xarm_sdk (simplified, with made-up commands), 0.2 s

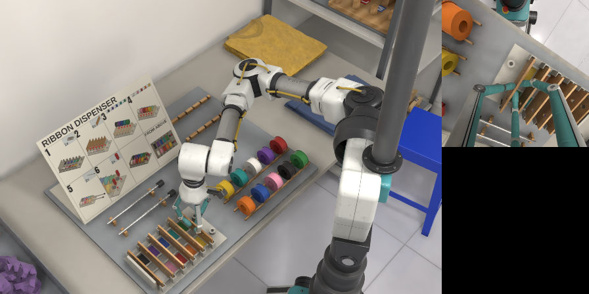R 451 11 56, 2 4 -100, 47 88 5, 12, tips 0 -5 199, 13 8 200, -14 8 199. Base. Camera 121 876 1449, 18 -64 -75, -96 -27 0
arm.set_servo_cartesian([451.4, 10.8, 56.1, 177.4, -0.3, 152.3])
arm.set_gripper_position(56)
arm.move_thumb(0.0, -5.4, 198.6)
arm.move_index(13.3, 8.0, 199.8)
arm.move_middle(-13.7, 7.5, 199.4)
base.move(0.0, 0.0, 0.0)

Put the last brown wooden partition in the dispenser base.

arm.set_servo_cartesian([452.0, 10.8, 55.2, 177.4, -0.3, 152.3])
arm.set_gripper_position(52)
arm.move_thumb(0.0, -5.1, 198.2)
arm.move_index(13.9, 7.6, 199.8)
arm.move_middle(-13.6, 7.7, 199.4)
